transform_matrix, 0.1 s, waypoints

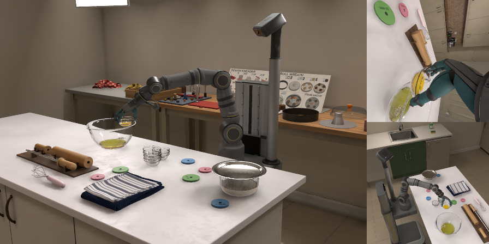R 434 -339 171, -15 -54 -83, 96 -28 0, 72, tips 15 -5 104, 18 79 105, 3 81 105. Base. Camera 1689 1072 614, -74 -63 -24, -64 77 -2
matrix: 0.231 0.961 -0.153 0.434 0.797 -0.276 -0.536 -0.339 -0.558 0.002 -0.830 0.171; gripper: 0.072; thumb: 0.015 -0.005 0.104; index: 0.018 0.079 0.105; middle: 0.003 0.081 0.105
base: 0.000 0.000 0.000

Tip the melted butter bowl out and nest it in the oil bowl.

matrix: 0.486 0.855 -0.180 0.402 0.798 -0.519 -0.306 -0.426 -0.355 0.005 -0.935 0.177; gripper: 0.058; thumb: 0.016 0.011 0.106; index: 0.018 0.071 0.106; middle: 0.003 0.073 0.104
base: 0.000 0.001 0.000
